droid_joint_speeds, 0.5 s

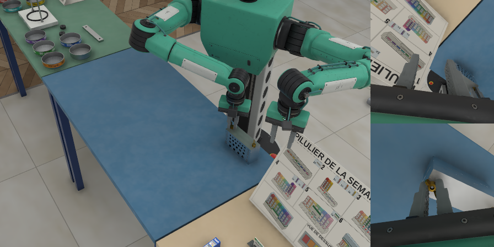R joints 101 -2 -102 99 -81 76 -95, 435 143 92, 0 0 -100, -23 97 0, 12. L joints 117 51 -101 83 105 -101 -145, 633 377 296, 0 -1 -100, 6 -100 1, 41. Torso joints 553. Camera 1559 564 1187, -64 -36 -68, -50 87 1

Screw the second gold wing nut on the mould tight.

[0.12, -0.02, -0.10, 0.01, 0.10, -0.13, 2.12, 0.99, 0.00, 0.00, 0.00, 0.00, 0.00, 0.00, 0.00, 0.63, -0.001]
